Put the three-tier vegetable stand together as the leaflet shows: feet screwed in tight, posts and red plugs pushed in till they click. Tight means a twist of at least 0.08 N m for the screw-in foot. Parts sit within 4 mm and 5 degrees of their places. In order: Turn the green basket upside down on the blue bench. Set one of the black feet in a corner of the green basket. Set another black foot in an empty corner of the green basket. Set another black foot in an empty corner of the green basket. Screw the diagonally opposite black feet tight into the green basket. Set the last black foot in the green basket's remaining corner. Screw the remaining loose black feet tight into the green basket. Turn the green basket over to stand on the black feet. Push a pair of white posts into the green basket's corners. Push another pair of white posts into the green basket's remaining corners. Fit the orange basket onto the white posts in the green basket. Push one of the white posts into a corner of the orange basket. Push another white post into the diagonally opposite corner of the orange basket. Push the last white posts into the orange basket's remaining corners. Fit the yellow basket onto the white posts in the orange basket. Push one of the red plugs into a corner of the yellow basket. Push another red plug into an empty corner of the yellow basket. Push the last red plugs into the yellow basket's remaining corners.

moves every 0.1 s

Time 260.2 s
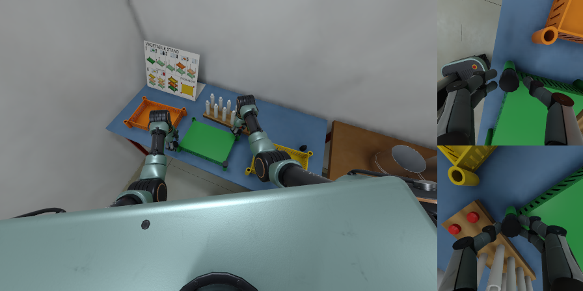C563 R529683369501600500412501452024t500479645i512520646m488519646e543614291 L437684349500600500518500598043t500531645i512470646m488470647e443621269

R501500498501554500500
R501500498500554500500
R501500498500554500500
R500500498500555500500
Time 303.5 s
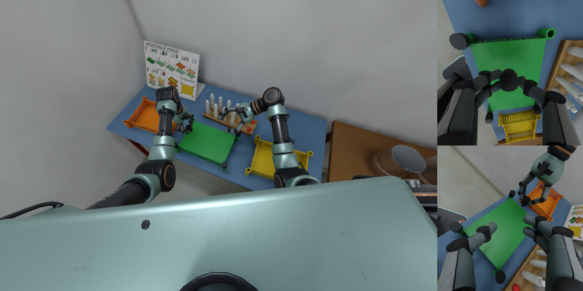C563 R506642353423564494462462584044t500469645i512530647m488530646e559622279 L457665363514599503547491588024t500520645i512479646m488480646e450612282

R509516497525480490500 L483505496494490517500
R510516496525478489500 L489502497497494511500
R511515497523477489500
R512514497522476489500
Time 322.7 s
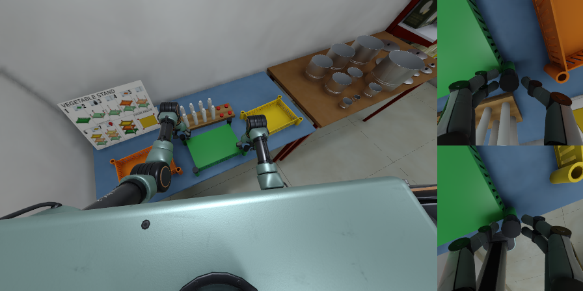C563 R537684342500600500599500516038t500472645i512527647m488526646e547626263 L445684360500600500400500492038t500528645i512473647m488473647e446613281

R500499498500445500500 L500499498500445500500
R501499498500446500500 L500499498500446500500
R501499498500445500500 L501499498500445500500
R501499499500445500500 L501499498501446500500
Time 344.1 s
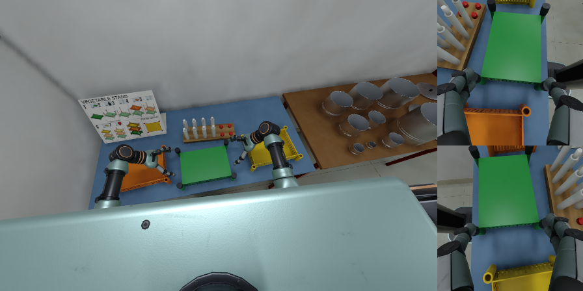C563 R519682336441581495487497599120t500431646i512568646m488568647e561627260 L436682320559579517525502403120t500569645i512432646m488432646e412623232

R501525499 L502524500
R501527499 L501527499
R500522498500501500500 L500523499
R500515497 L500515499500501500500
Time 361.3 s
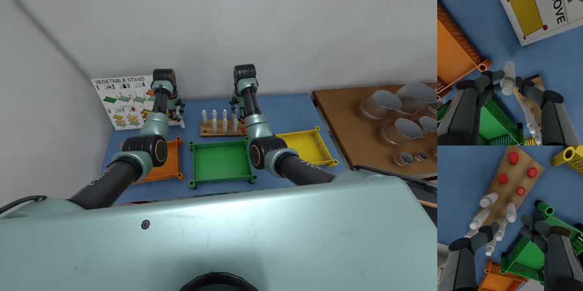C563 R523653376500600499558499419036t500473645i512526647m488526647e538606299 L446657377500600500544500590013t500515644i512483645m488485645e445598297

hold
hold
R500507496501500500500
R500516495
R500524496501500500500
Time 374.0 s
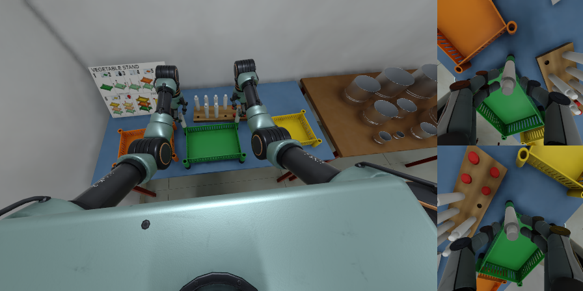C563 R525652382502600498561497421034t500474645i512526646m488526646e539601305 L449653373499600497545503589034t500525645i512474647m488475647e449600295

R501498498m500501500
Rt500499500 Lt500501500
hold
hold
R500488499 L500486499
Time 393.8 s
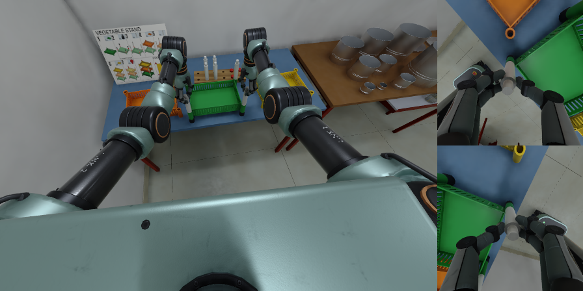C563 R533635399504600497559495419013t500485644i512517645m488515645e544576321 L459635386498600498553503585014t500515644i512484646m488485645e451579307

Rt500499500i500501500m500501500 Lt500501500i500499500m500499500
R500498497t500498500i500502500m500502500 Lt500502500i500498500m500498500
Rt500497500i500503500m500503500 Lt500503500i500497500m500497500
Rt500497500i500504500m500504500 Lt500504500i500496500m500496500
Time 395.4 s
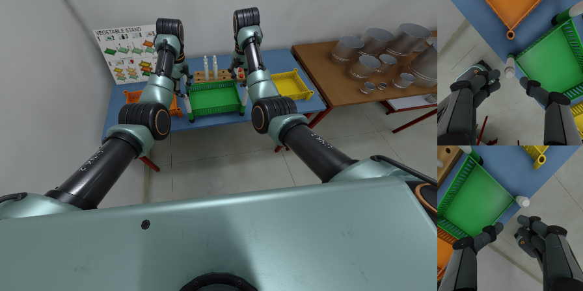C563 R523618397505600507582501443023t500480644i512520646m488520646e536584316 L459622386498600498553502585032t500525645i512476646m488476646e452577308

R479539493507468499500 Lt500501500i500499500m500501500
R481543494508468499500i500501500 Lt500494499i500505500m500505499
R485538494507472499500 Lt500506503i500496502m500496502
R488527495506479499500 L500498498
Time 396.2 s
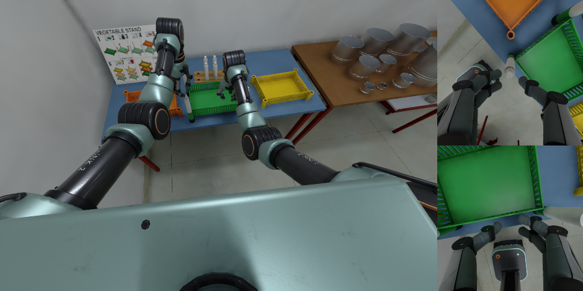C563 R511641394498597523600502503028t500477645i512522646m488522647e531599304 L459622386498600498553503585028t500523646i512478646m488479647e452577308

hold
hold
R501499499
R501499500
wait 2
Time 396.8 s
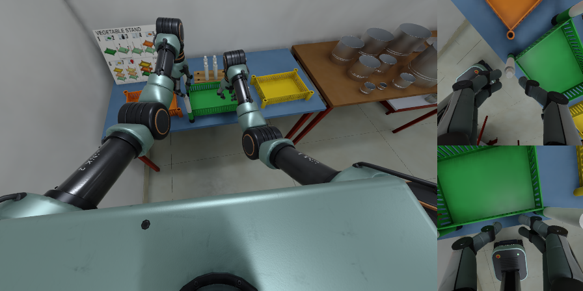C563 R511641394498597523600502502028t500477645i512522646m488522647e531598304 L459622386498600498553503585028t500523645i512478646m488478647e452577308

hold
B503503503
B511511509
B522520517
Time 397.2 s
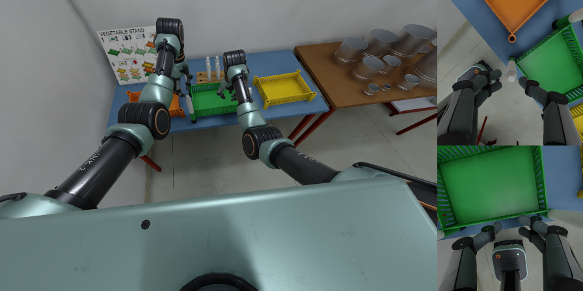C562 R510641395497597523600503502028t500477645i512522646m488522647e531599305 L458621386497600498553503585028t500523645i512478646m488478647e451577309

B531529525
B538537531
B542541534
B543542535
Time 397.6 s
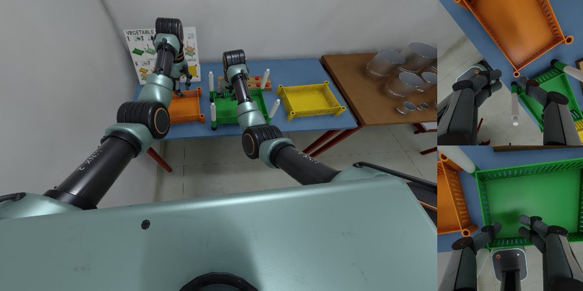C563 R511641394498597523600502502028t500477645i512522646m488522647e535598301 L458623386498600498553503585028t500523645i512478646m488478647e456576306

B542541535
B540539533
B534533528
B525524521
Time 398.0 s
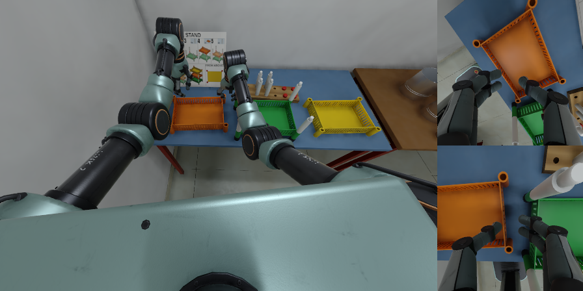C563 R512641394498597523600501502028t500477645i512522646m488522647e535598302 L459622385499600498553503585028t500523645i512478646m488478647e456577306

B516515514
hold
hold
hold
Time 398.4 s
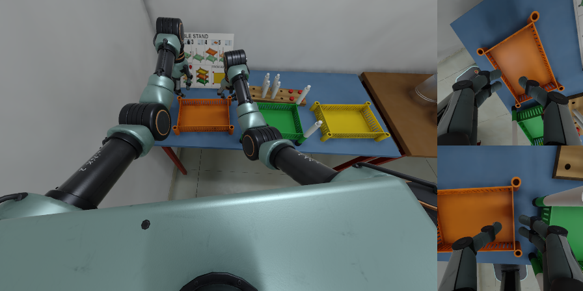C563 R511641394498597523600502502028t500477645i512522646m488522647e531599304 L459622385498600498553503585028t500523645i512478646m488478647e452577308

hold
hold
hold
hold
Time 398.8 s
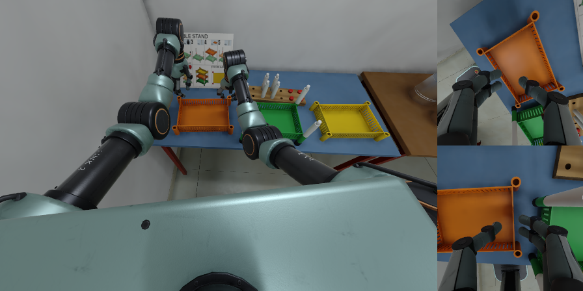C563 R511641394498597523600502502028t500477645i512522646m488522647e532598304 L459622386498600498553503585028t500523645i512478646m488478647e452577308

hold
hold
hold
R501508499 L495510500502509499500
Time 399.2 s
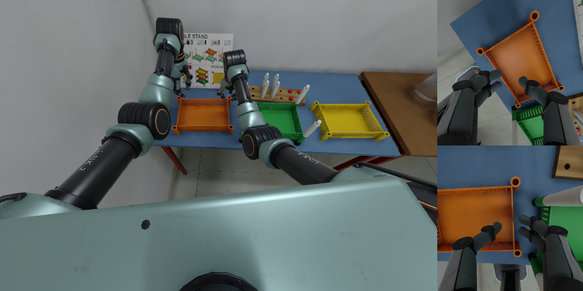C563 R511641394497597523600502502028t500477645i512522646m488522647e531599305 L459622386498600499554502584028t500523645i512478646m488478647e452577308

R501518499 L489522503504518498500
R502525498 L484532503506524499500
R502527498 L482535503507529499500
R502523498 L481537501507531501500
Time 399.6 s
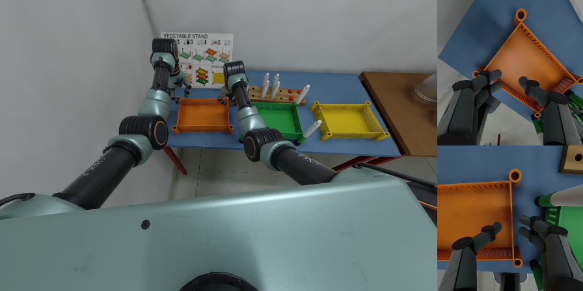C563 R512652394498597523600502502028t500477645i512522646m488522647e533600303 L452637388501600507582495557028t500523645i512478647m488478647e448586305

R502515498 L481536500508531502500
R501508498 L479536498508531503500
R500503499 L479533497508530504500
L484525497507525504500
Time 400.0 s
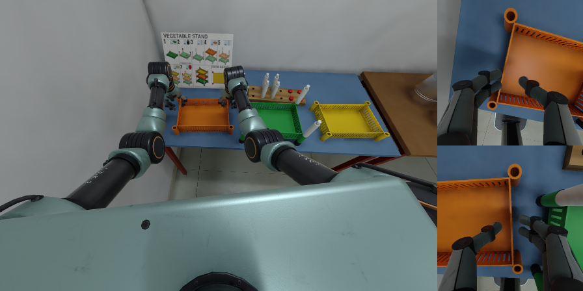C563 R512656394498597523600502502028t500477645i512522646m488522647e533601303 L444650388502599517598495520028t500523645i512478647m488478647e444596298

R500498499500501500500 L488518497505518504500
R501498499 L493510497503510503500
L498503498502504501500
hold
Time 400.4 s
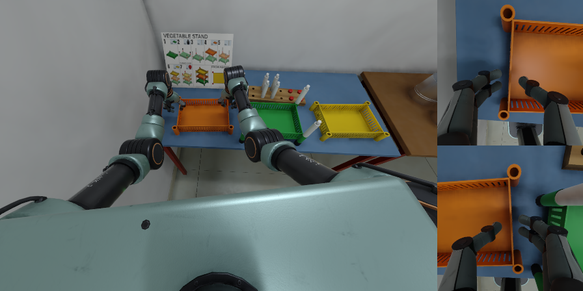C563 R512656394498597523600502501028t500477645i512522646m488522647e533601303 L440656388501598522600498501028t500523645i512478647m488478647e442601295

hold
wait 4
L501498500
hold
hold
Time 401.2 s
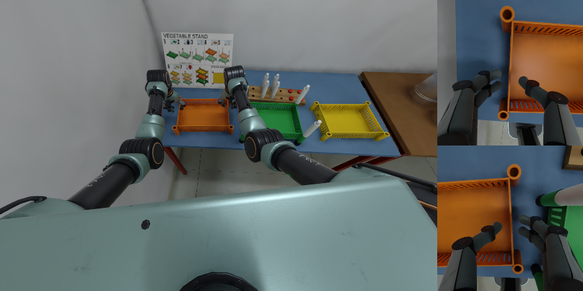C563 R512656394498597523600502501028t500477645i512522646m488522647e533601303 L441656388501598522600498502028t500523645i512478647m488478647e442600295

hold
R501508498 L501508498
R502517498 L502518498499501500500
R502522498 L502522499
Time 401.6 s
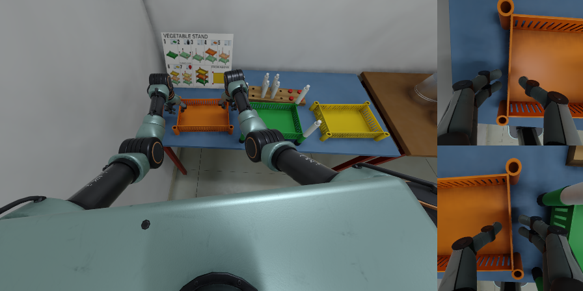C563 R513661394498597523600502501028t500477645i512522646m488522647e534601303 L441661388502598520600498501028t500523645i512478647m488478647e442600296

R501521499501500500500t500504500i500496500m500495500 L501520500t500496500i500504500m500505500
R501519499i500495500 L500518499t500495500i500505500
R501514499t500505500m500494500 L500514498i500505500m500506500
R500507499t500504500i500495500m500494500 L500507498t500495500i500505500m500506500
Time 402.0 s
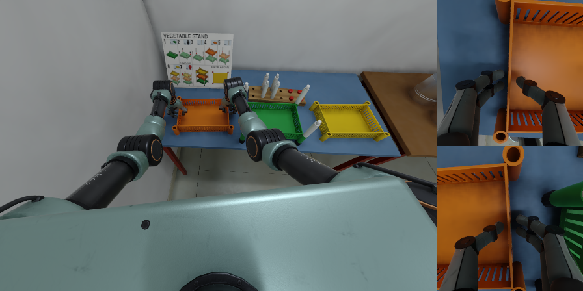C563 R513668394498597523600502501020t500481645i512518646m488517647e535601304 L441668388502598520600498501020t500519645i512482647m488483647e442598297

Rt500504500i500495500m500494500 L500502498t500495500i500505500m500506500
Rt500504500i500495500m500494500 Lt500495500i500505500m500506500
Rt500504500i500495500m500494500 Lt500495500i500505500m500506500
Rt500504500i500495500m500494500 Lt500495500i500505500m500506500
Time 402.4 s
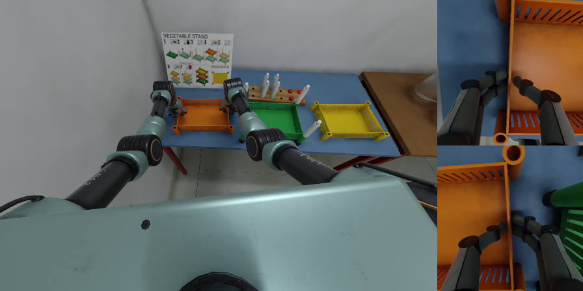C563 R513669394498597523600502501007t500486645i512512647m488510647e535601304 L441669388502598521600498501007t500512645i512488647m488490647e441598297

Rt500504500i500495500m500494500 Lt500495500i500505500m500501499
Rt500504500i500495500 Lt500495500i500505500m500500499
Rt500504500i500495500m500499499 Lt500495500i500501500
Rt500505498i500496498m500493497 Lt500495497i500505497m500508497
Rt500516491i500488493m500484492 Lt500484491i500515493m500517493
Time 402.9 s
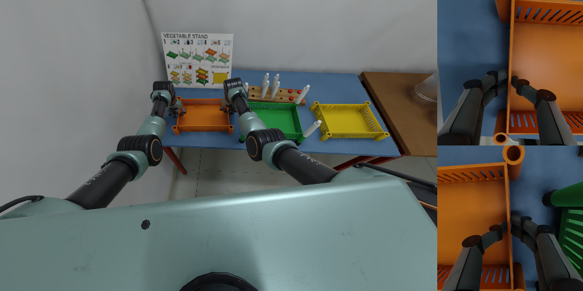C563 R513669394498597524600502501001t500490646i512508647m488508647e535601304 L441669388502598521600498501001t500508646i512490647m488490647e441598297

R500497498t500526483i500480488m500476487 L500497499t500475482i500524487m500525487
R500488498t500528481i500478487m500474485 L501488498t500472481i500525486m500526486
R500478499i500478488 L501477498i500524487m500525487
R500469498 L501469498t500473482
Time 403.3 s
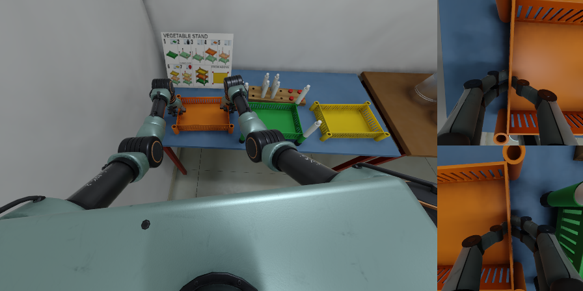C563 R513666394498597523600502501000t500492644i512506645m488506647e534601303 L441666388501598521600498501000t500507644i512492646m488492646e442600296

R500464498 L500464499
R500459499 L500459498
R499454499 L500454499
R499449499 L499449499
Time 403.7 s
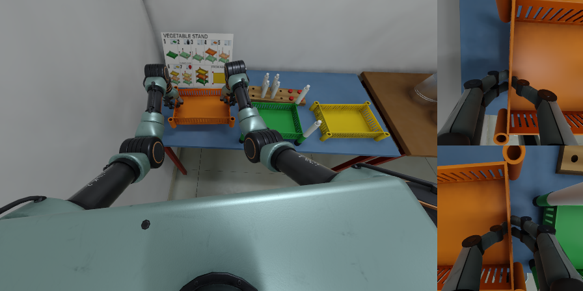C563 R513647394498597524600502502000t500492644i512506645m488506647e533601303 L441648388501598521600498501000t500507644i512492646m488492646e443599296

R500450499500499500500 L500450498
R503450503 L503450499500499500500
R507453506499498500500 L508452501500497500500
R514456513499496500500 L516456503500495500500
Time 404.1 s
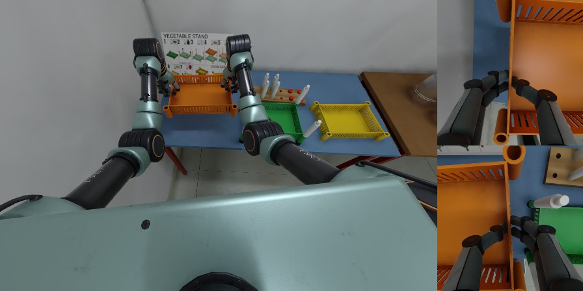C563 R514627396498597524600501503000t500492644i512506645m488506647e532595308 L442627388501598521600499503000t500507644i512492646m488492646e444594300

R521458520500494500500 L523458505500494500500
R525464525500492501500 L528464506500493500500
R527469526500492501500 L530469506500492500500
R522476520500493501500 L526476505500493500500
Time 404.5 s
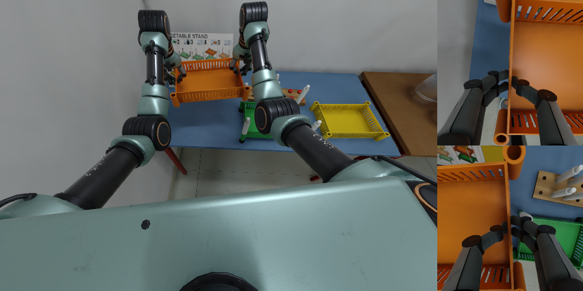C563 R523611406495597523599502514000t500492644i512506645m488506647e540581318 L453611391498598521599499513000t500507644i512492646m488492646e451585305

R515482514500495500500 L518482503500495500500
R507490506 L508490500
hold
R499498498501500500500 L499499498
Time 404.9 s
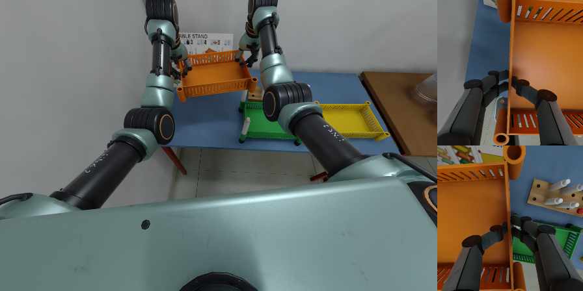C563 R528607410494597522598502518000t500492644i512506645m488506647e543574322 L458607392497598521598499518000t500507644i512492646m488492646e454580306

L499499498501500499500
R500499498
hold
hold
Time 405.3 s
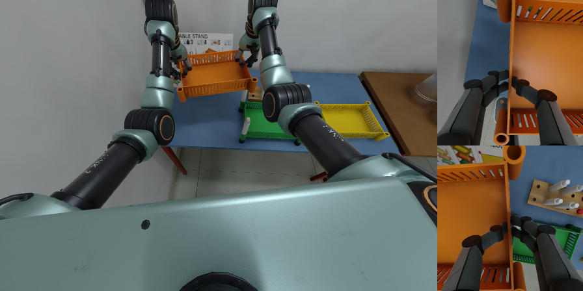C563 R528607410494597523598501519000t500492644i512506645m488506647e543575322 L458607392498598521598498518000t500507644i512492646m488492646e454581306

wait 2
R499499497 L499499499
hold
L499498498
hold
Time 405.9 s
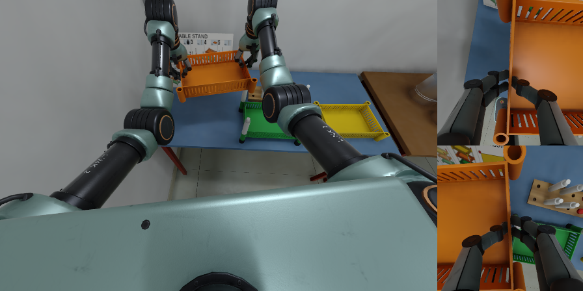C563 R527607410494597523598501518000t500492644i512506645m488506647e543575322 L458607392498598521598498518000t500507644i512492646m488492646e454581306

hold
B498497497
B493488489
L502498498500500500500 B485475479
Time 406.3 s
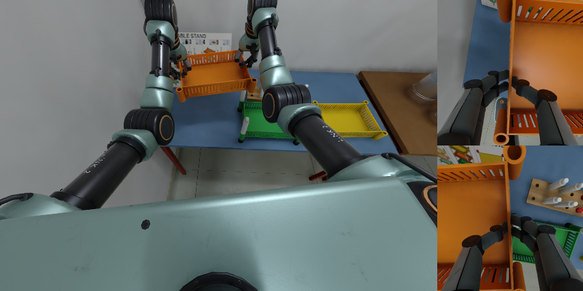C563 R528607410495597523598501518000t500492644i512506645m488506647e545575321 L458607392498598521598498518000t500507644i512492646m488492646e456581305

B478463469
B473455461
L506496496 B469450456
B470451458
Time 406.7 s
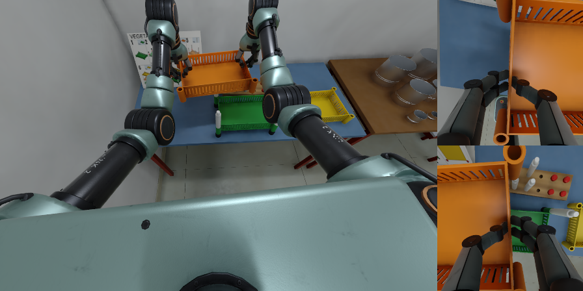C563 R528607410494597523598502518000t500492644i512506645m488506647e542576321 L458607392498598521598499518000t500507644i512492646m488492646e453581306

B472455460
B477464467
B483472474
B492485487
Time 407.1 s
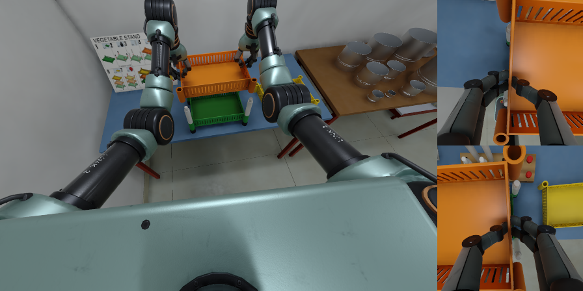C563 R526607410494597523598502519000t500492644i512506645m488506647e541575322 L457607392497598521598499518000t500507644i512492646m488492646e452581307

hold
hold
hold
hold
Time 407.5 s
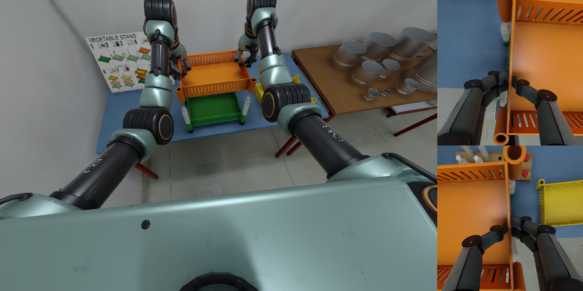C563 R527607410495597523598501519000t500492644i512506645m488506647e544575321 L458608392498598521598498518000t500507644i512492646m488492646e454580306

R505497496
hold
hold
hold
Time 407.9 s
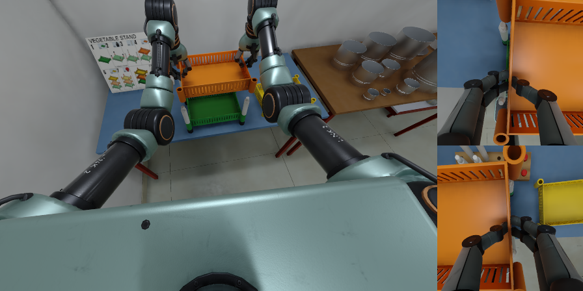C563 R527607410494597523598502518000t500492644i512506645m488506647e542575322 L458607392498598521598499518000t500507644i512492646m488492646e453581306

hold
hold
R498501497 L498501497
R496504497 L496504496
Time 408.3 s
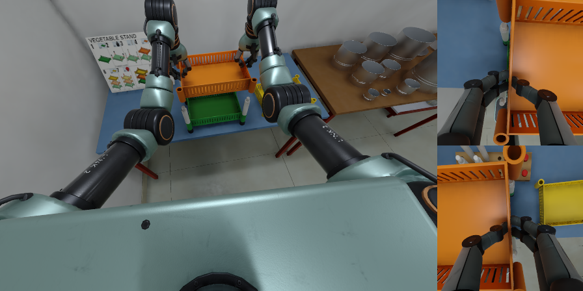C563 R527608410494597523598501518000t500492644i512506645m488506647e543575321 L457607392498598521598498518000t500507644i512492646m488492646e454581306

R495505497t500527483m500473485 L495506497
R495505498 L495505498
R496503498 L496503498
hold
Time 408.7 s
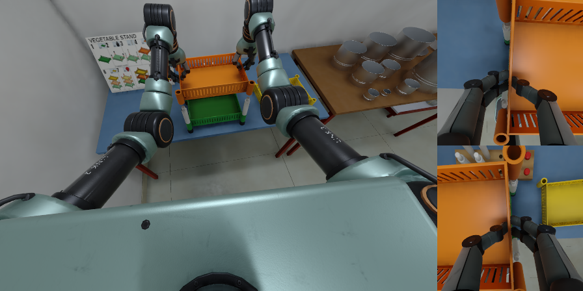C563 R525610410494597523598501518000t500492644i512506645m488506647e542576321 L456610392498598521598498518000t500507644i512492646m488492646e453583305

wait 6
L501498498
hold
hold
L500499498
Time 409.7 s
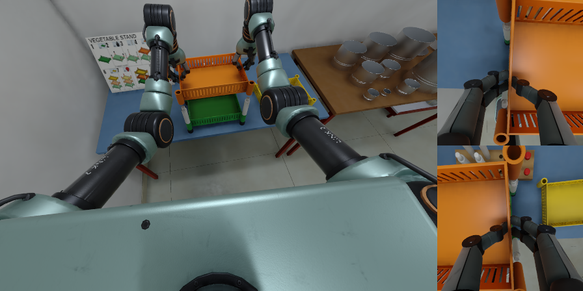C563 R525610410494597523598501518000t500492644i512506645m488506647e542576321 L456610392498598521598498518000t500507644i512492646m488492646e453583305

R499499498 L500500498
R500503498 L501503499
R501508498499500500500 L501507499499500499500
R501511498 L501511498
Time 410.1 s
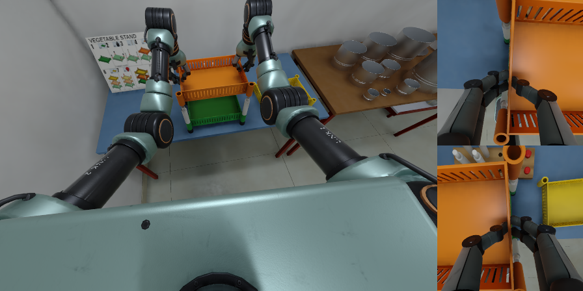C563 R525612410495597522598501519000t500492644i512506645m488506647e542577321 L456612392498598520598498518000t500507644i512492646m488492646e453583305

R500510498 L500511499
R500508498 L500509498
R499506498 L500506498
R500505497 L500505498
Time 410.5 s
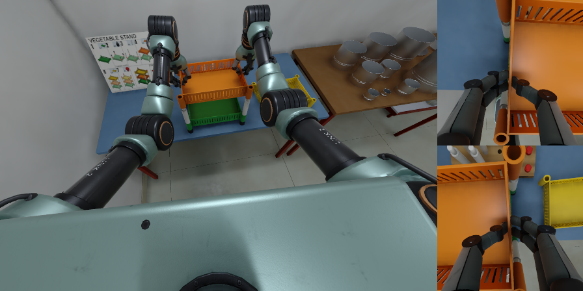C563 R525617410495597522598501519000t500492644i512506645m488506647e542578320 L456617392498598520598498518000t500507644i512492646m488492646e453585304

R500505497 L500505498
R500504498 L500505498
R499504499 L500504499
R499502498
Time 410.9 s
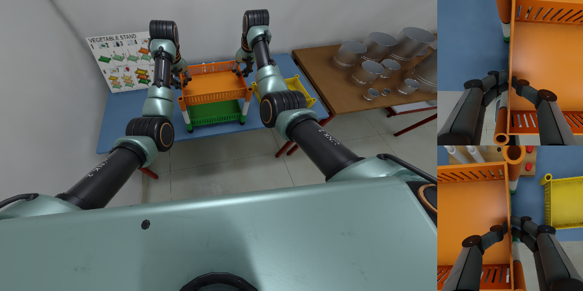C563 R525619410495597522598501519000t500492644i512506645m488506647e542579320 L456620392498598520598498518000t500507644i512492646m488492646e452586304

L500499498
hold
hold
R500501498 L501501498
R500504498 L500504498
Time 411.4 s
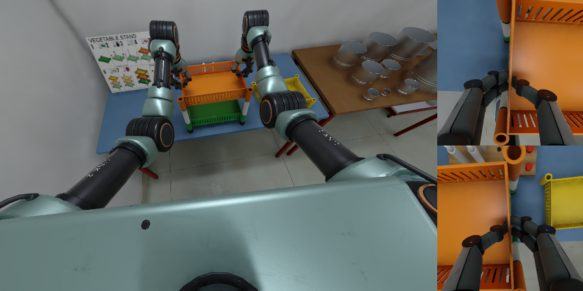C563 R525620410495597522598501519000t500492644i512506645m488506647e542579320 L456620392498598520598498518000t500507644i512492646m488492646e452586304

R500504498 L500505498
R499503498t500521488i500484492m500479489 L500503499500500500500t500479488i500518491m500519491
Rt500507497i500494498m500492497 Lt500493496i500506497m500507497
Rt500499500i500501500m500501500 L500499498t500501500i500499500m500499500
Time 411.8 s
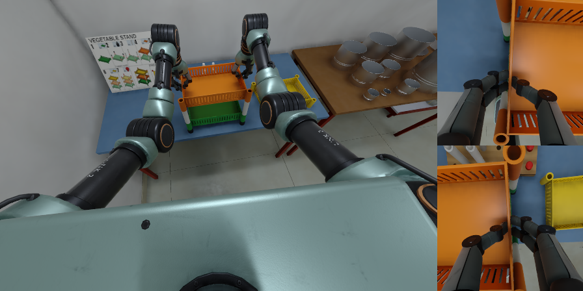C563 R525622410495597522598501518000t500491644i512507646m488507647e542580320 L456622392498598520598498518000t500507644i512492646m488492646e452587303

Rt500498500i500502500m500502500 Lt500502500i500498500m500498500
Rt500497500i500503500m500503500 Lt500503500i500497500m500497500
Rt500496500i500503500m500503500 Lt500504500i500497500m500496500
Rt500488500i500513500m500515499 Lt500512500i500488500m500487500
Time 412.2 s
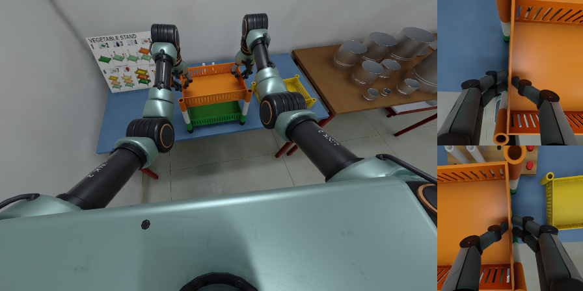C563 R525622410494597522598502519005t500488645i512510646m488510647e542580320 L456622392498598520598498518005t500511645i512489646m488489647e452587303

Rt500490500m500513499 Li500490500m500489500
Ri500509500m500509499 Lt500509501i500492500
Rt500497501m500503500 Lm500497500
hold
